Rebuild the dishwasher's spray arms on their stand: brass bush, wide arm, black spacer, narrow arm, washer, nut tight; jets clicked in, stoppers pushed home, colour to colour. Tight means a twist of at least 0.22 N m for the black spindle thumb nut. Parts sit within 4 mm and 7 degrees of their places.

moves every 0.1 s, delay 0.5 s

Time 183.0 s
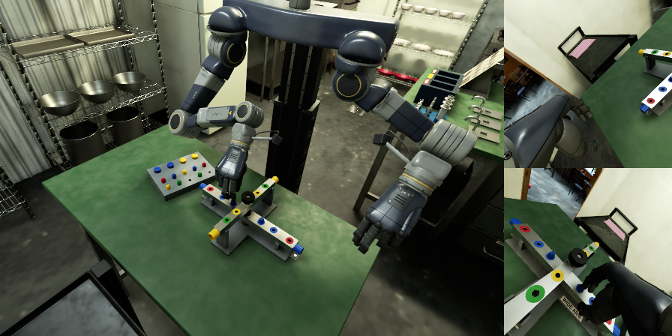C540 R497647396498600493461492408025t515527624i524565625m506567626r490540566l479539559e448631463 L572615335499600500575501566037t515479625i523428625m506427625r490460566l479461560e638598402

Rt500496500i500508502m500504499
R500513504i500509502
R500509504i501510502m500503500
R499498503i501509502
R495488504
R482481509502498500500i500503500e489493503
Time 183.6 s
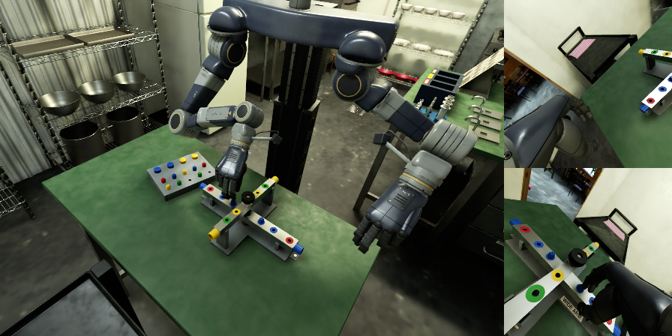C540 R498647396498600492461492408026t515526624i523566625m506568625r490540566l479539559e448631463 L572615335499600500575501566037t515479625i523428625m506427625r490460566l479461560e638598402

R470481517501496500500i499496499e479493521
R460486522501494500500i499495499e475494539
R456491523501494499500i500496499e476493551
R454495523501494499500e478489559
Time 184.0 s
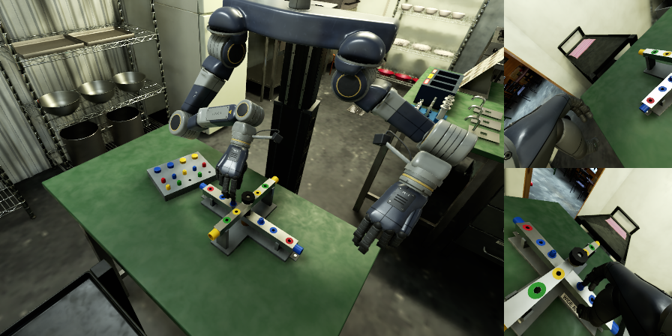C540 R497644397498600496461496408036t515523624i524576627m506571625r490540566l479539559e449630461 L571615335499600500575500566037t515479625i523428625m506427625r490460566l479461560e638598402

R454498523501494500500e483484564
R454502524501494500500
R454505524501494500500
R457507522501494500500
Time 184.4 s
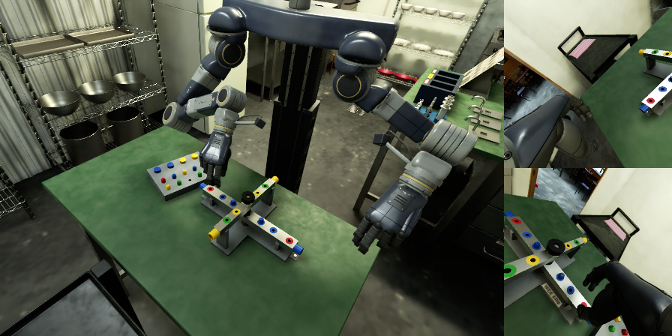C540 R481638405499600497469497405034t515523624i523572626m506571625r490540566l479539559e439628477 L571615335499600500575501566037t515479625i523428625m506427625r490460566l479461560e638598402

R461509520501495500500
R467511517501496500500
R475511513501497500500
R485510508500498500500
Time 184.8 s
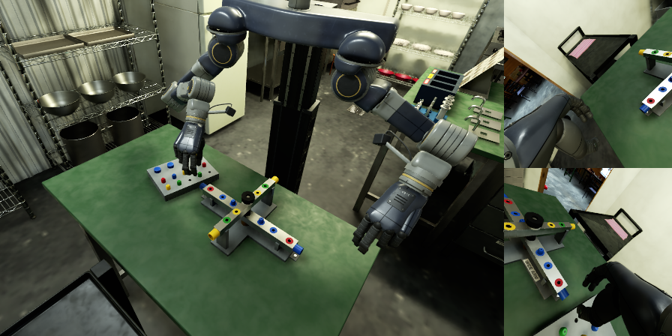C540 R463638414500600499478499403033t515523624i524571626m506571625r490540566l479539559e434622499 L571615335499600500575500566037t515479625i523428625m506427625r490460566l479461560e638598402

R494510504
R498508502
R500505501
hold
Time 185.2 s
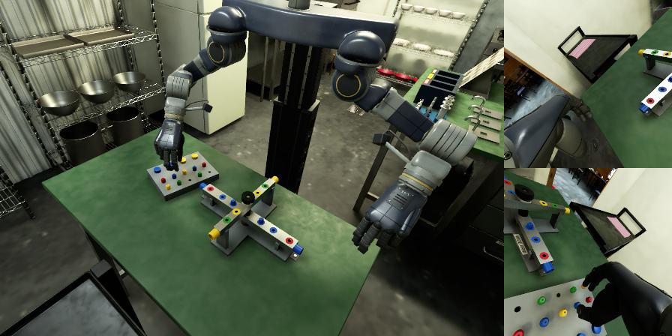C540 R446643423500600500485500401033t515523624i524571626m506571625r490540566l479539559e437611523 L571615335499600500575500566037t515479625i523428625m506427625r490460566l479461560e638598402

hold
R500500501
hold
hold
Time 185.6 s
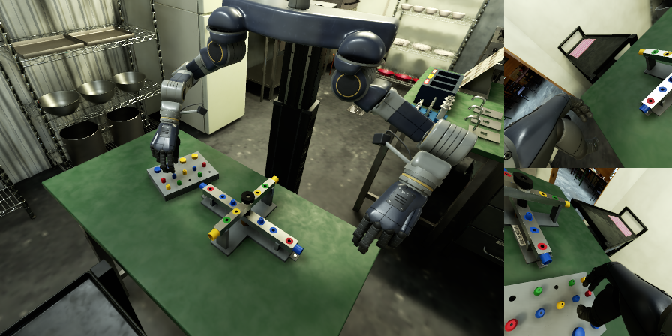C540 R444647423500600500486500401033t515523624i524571626m506571625r490540566l479539559e439611526 L571615335499600500575500566037t515479625i523428625m506427625r490460566l479461560e638598402

hold
hold
R501500500
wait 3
R500508501t500505500i500495500m500495500e496494501
R500516501e492488503
R500518501500499500500i500494500m500495500e491487502
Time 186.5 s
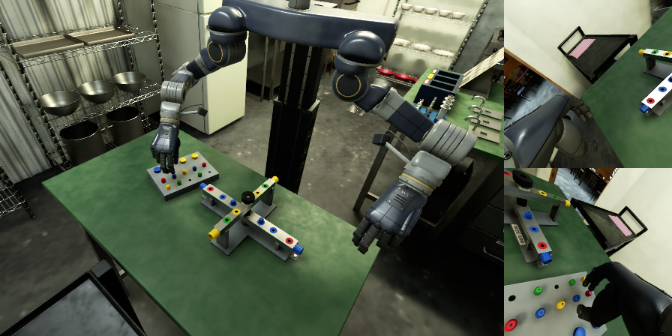C540 R445647423500600500486500401033t515523624i524571626m506571625r490540566l479539559e439611525 L571615335499600500575500566037t515479625i523428625m506427625r490460566l479461560e638598402

R501515501t500504500i500494500m500495500e491488500
R500511501t500504500i500494500m500495500e492490499
R500507501t500504500i500494500m500495500e495493499
Rt500504500i500494500m500495500e497496499
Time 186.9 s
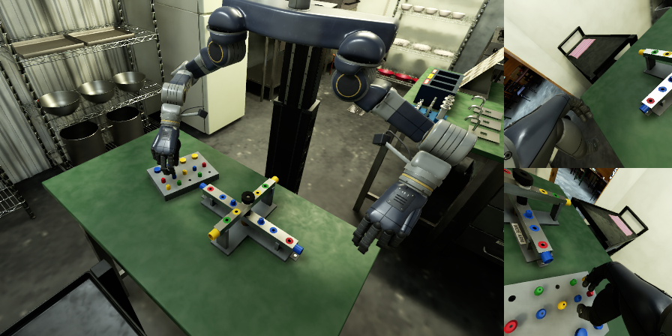C540 R445651423500600500486500401026t515526624i524568626m506567625r490540566l479539559e438609526 L571615335499600500575500566037t515479625i523428625m506427625r490460566l479461560e638598402

Rt499504500i500494500m500495500
Rt499504500i500494500m500494500
Rt500505500i500493500m500500499
Rt501508498i499496498m500496498r500500499
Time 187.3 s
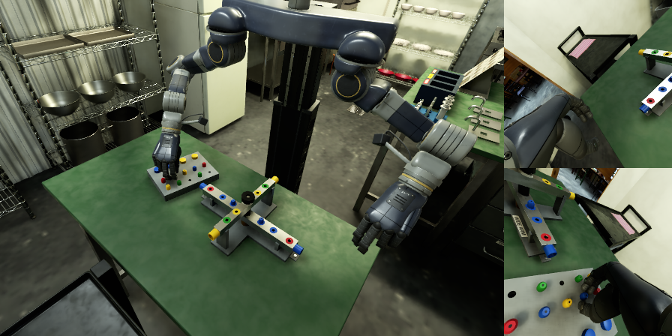C540 R445656423500600500487500401017t515530624i524561626m506562626r490540566l479539559e435605526 L571615335499600500575500566037t515479625i523428625m506427625r490460566l479461560e638598402

Rt502516494i497493496m499492496r500500497l500500497
Rm499491496
Ri498493497r500500497
Rt501514495i498490496m500490496r500500497l501501498
